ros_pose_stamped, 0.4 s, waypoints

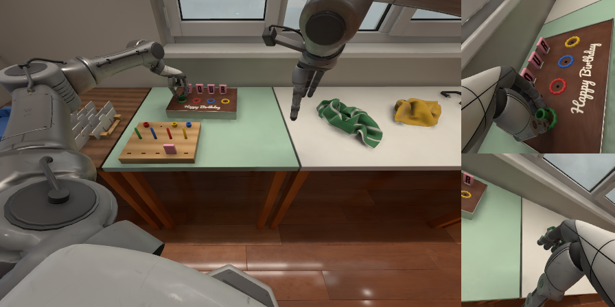R 560 54 247, 0 0 -100, 100 0 0, 104, tips 9 -10 133, 25 112 135, 7 113 135, -11 113 131. L 704 583 71, 0 0 -100, -93 36 0, 15, tips 16 -34 134, 26 -65 135, 7 -66 135, -12 -47 60. Base. Camera 127 37 485, 60 29 -74, 43 -90 0
right_pose: {position: {x: 0.5596, y: 0.0537, z: 0.2468}, orientation: {x: -0.707, y: -0.707, z: 0.002, w: 0.000}}
right_gripper: {position: 0.1037}
right_thumb: {thumb_x: 0.0088, thumb_y: -0.0100, thumb_z: 0.1331}
right_index: {index_x: 0.0249, index_y: 0.1122, index_z: 0.1349}
right_middle: {middle_x: 0.0065, middle_y: 0.1127, middle_z: 0.1353}
right_ring: {ring_x: -0.0114, ring_y: 0.1131, ring_z: 0.1313}
left_pose: {position: {x: 0.7038, y: 0.5825, z: 0.0706}, orientation: {x: -0.564, y: 0.826, z: -0.001, w: 0.000}}
left_gripper: {position: 0.0152}
left_thumb: {thumb_x: 0.0159, thumb_y: -0.0341, thumb_z: 0.1337}
left_index: {index_x: 0.0259, index_y: -0.0652, index_z: 0.1350}
left_middle: {middle_x: 0.0066, middle_y: -0.0658, middle_z: 0.1354}
left_ring: {ring_x: -0.0116, ring_y: -0.0471, ring_z: 0.0600}
base: {forward: 0.0000, left: 0.0000, turn_left: 0.000}

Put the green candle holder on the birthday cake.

right_pose: {position: {x: 0.5596, y: 0.0536, z: 0.2468}, orientation: {x: -0.707, y: -0.707, z: 0.002, w: 0.000}}
left_pose: {position: {x: 0.7042, y: 0.5826, z: 0.0615}, orientation: {x: -0.564, y: 0.826, z: -0.001, w: 0.001}}
left_gripper: {position: 0.0003}
left_thumb: {thumb_x: 0.0149, thumb_y: -0.0422, thumb_z: 0.1320}
left_index: {index_x: 0.0249, index_y: -0.0614, index_z: 0.1340}
left_middle: {middle_x: 0.0063, middle_y: -0.0608, middle_z: 0.1331}
left_ring: {ring_x: -0.0111, ring_y: -0.0464, ring_z: 0.0604}
base: {forward: 0.0002, left: 0.0001, turn_left: 0.000}
